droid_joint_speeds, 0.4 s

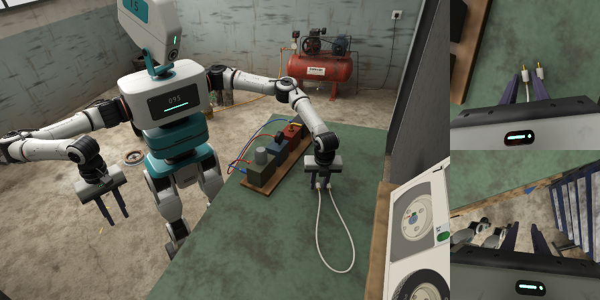R joints 110 68 -97 110 -80 97 34, 420 -340 198, 4 0 -100, 13 -99 0, 34. L joints 85 37 -101 53 -89 88 -21, 552 381 19, -16 12 -98, 61 79 0, 34. Torso joints 400. Base. Camera 1120 -269 853, -73 34 -60, 49 86 -11

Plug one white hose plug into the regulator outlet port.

[0.00, 0.00, 0.00, 0.00, 0.00, 0.00, 0.00, 0.73, -0.03, -0.02, 0.00, -0.02, 0.00, -0.03, -0.02, 0.73, 0.000, 0.000, 0.000, 0.000]
